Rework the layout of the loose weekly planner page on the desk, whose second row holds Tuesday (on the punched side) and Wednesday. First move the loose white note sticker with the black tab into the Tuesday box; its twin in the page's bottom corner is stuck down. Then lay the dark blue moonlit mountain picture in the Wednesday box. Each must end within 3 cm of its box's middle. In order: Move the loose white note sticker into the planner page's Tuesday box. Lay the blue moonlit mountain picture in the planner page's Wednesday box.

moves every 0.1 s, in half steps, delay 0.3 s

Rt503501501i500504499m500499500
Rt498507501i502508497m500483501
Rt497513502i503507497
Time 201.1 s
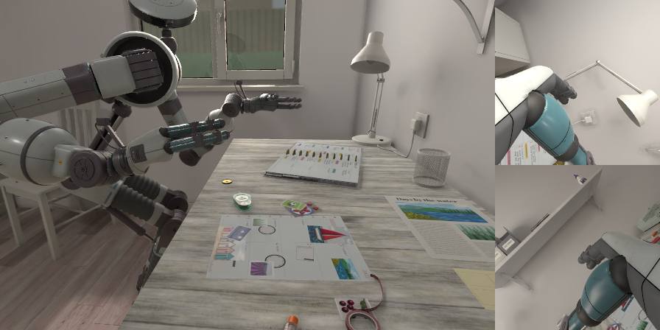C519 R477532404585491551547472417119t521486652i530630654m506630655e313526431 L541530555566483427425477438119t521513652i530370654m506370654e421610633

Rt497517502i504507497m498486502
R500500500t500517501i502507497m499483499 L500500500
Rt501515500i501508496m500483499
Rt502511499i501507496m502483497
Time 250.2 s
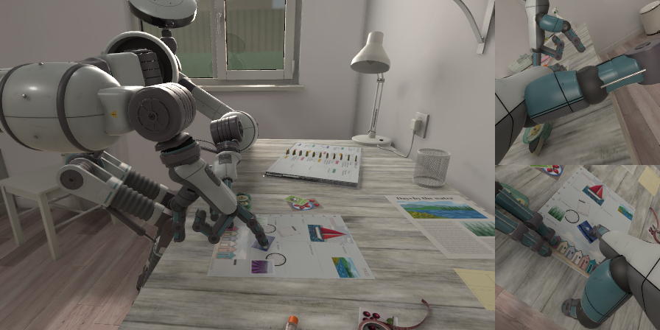C519 R476577366464593500593536501070t527526652i539682611m507550580e361512383 L483587414503596474492526596119t654499539i537323619m506323637e493561565

R540504454499480502500e556490477
R539504452499480502500
R539504452498480504500
R537504451498482504500
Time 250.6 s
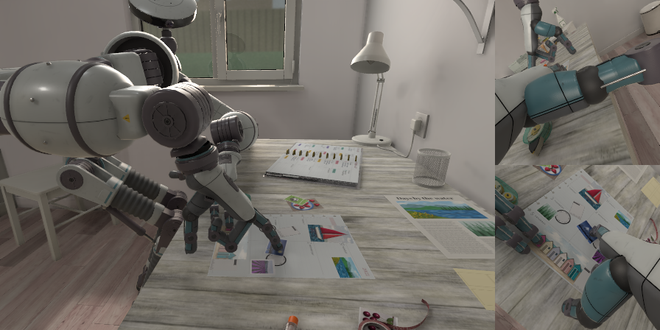C519 R484577357464593495592536515070t527526652i539682611m507550580e372511379 L483588414503596474492526596119t654499539i537323619m506323637e493561565

R531502455498484504500
R525502459497488503500
R517502471497494501500
R510504483497498501500
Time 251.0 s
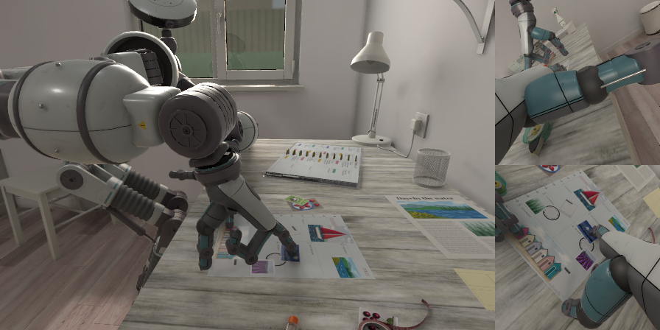C519 R491577347465593490589536528070t527526652i540683611m507550580e382511375 L483587414503596474492526596119t654499539i537323619m506323637e493561565

R503504493
L500506500
hold
hold
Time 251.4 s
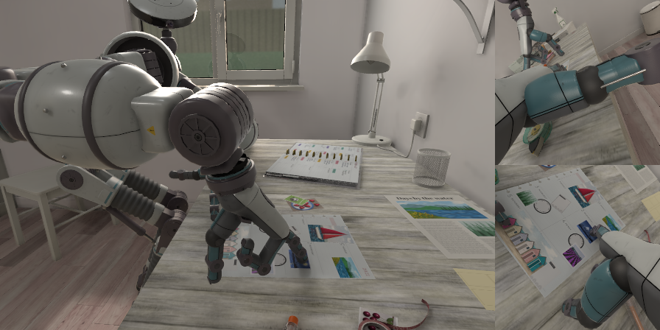C519 R494577342466593488588536532070t527526652i540682611m507550580e386511374 L483588414503596474492526596119t654499539i537323619m506323637e493561565

R501496498
R501488498
R500478500499502502500 L502502501
R499470502499506502500i500500501e499488497 L502494501
R499466502501514503500 L500476500
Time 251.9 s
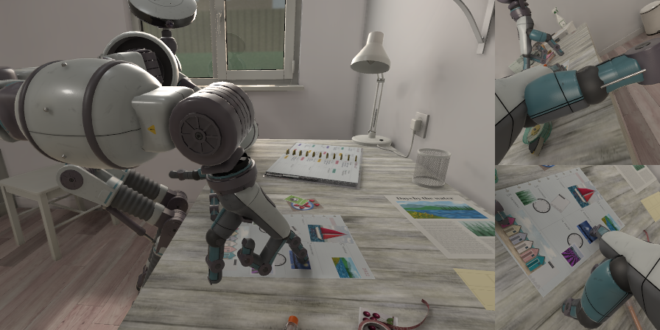C519 R495576342466593487587537532070t527526652i538682612m507550580e386511374 L483587414502596474492526596119t654499539i537323619m506323637e493561565

R500466500501524503500 L500456500
R505476494500532504500 L500438504
R512486488500538504500i500499501 L506428511e539436502
R521494483500540504500e520488496 L511428529e553410524
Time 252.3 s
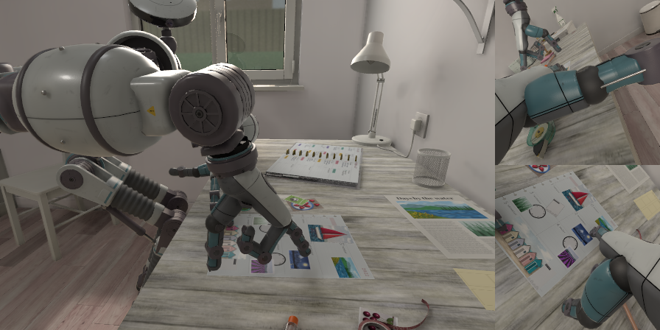C519 R494569342463593491589538524070t527526652i538682612m507550580e386509374 L483583414502597475492525596119t654499539i537323619m506327641e494558564

R524496480501540503500 L519430550e561392549
R526496481500540504500i500499501 L525444577e548420574
R526494481498540504500 L530460594e543430596
R532494482498540504500 L534480605e534440611
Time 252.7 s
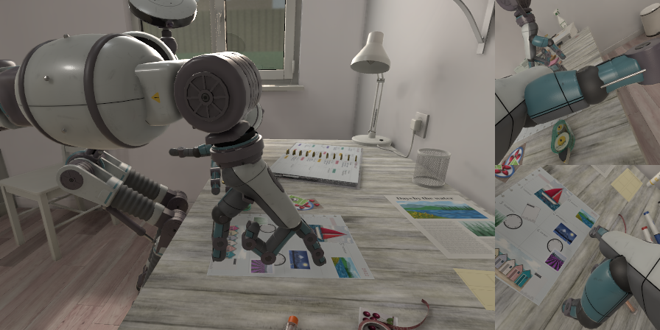C519 R498567340459591502591541499069t527526652i538681613m507550580e389507373 L485569419502597475492525597119t654499539i537323619m506327641e503543569

R536496479499540502500i500499501 L535492608e522454613
R538496480501540503500 L533500607
R538496478498540504500 L531502602
R539496480498536504500i500499501 L529502587
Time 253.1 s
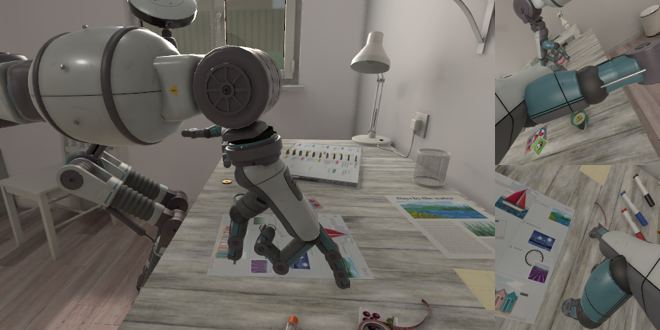C519 R504566336459590514586543473069t527526652i538680615m507550580e396506372 L491563439503597475492525596119t654499539i537323619m506327641e510531590

R534498482499528502500 L524504570
R524500486499518502500 L514502543
R510500491 L506502520
R503500497498504499500i500499501 L501500507
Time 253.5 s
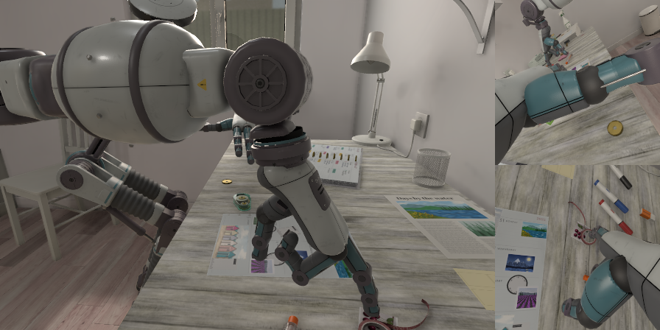C519 R511565333462589524576545453068t527526652i538679616m507550580e405505371 L496563457503597475492525596119t654499539i537323619m506327641e509531608

L499500502502500501500
R500500500500500500500
hold
Ri500499501
